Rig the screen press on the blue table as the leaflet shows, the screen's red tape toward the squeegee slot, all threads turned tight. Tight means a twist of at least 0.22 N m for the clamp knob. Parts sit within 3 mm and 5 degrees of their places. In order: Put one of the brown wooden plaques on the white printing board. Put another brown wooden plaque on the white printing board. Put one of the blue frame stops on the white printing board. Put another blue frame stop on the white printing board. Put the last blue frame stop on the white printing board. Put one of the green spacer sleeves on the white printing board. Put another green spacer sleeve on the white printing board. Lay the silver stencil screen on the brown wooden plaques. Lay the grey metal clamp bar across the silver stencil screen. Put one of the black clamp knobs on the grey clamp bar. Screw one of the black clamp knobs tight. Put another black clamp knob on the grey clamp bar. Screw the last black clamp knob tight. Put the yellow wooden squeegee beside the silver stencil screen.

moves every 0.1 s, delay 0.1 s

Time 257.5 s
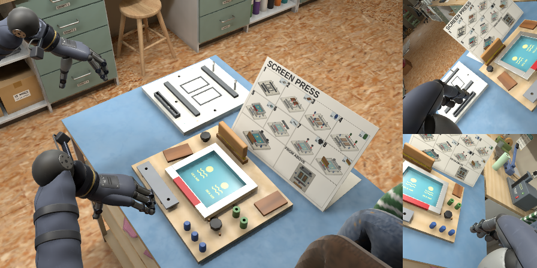C547 R456700380500600500595500531096t515488623i521606624m504606625r487607622l472604602e446669293 L419688477500600500405500469096t515512623i521394624m504394625r487393622l472396602e336688492

hold
B500500503
B500500510
B500500521
L499500501 B500500533
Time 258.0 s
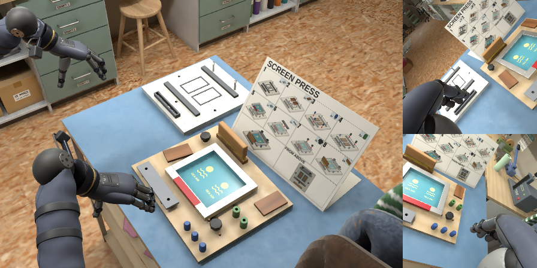C547 R456700382500600500595500533096t515488623i521606624m504606625r487607622l472604602e446669295 L416688479500600500405500467096t515512623i521394624m504394625r487393622l472396602e334688492

L498500502 B500500543
R499500502 B500500551
B500500558
L499500500 B500500565
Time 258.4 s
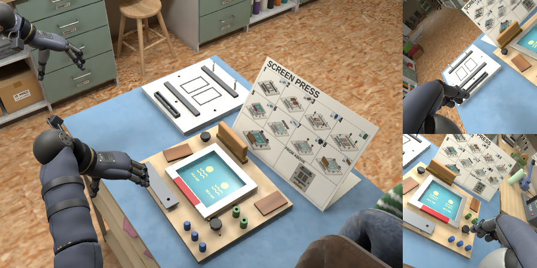C547 R449700401500600500588500547096t515488623i521606624m504606625r487607622l472604602e454669315 L395688491500600500412500453096t515512623i521394624m504394625r487393622l472396602e310689490

R499499500 B500500571
B500500576
B500500578
R499500500 B500500579
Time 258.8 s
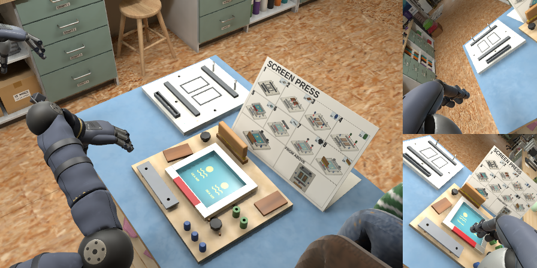C547 R437700423500600500577500564096t515488623i521606624m504606625r487607622l472604602e458669335 L366688500500600500423500437096t515512623i521394624m504394625r487393622l472396602e287689484

L499499499 B500500580
B500500579
B500500575
B500500571
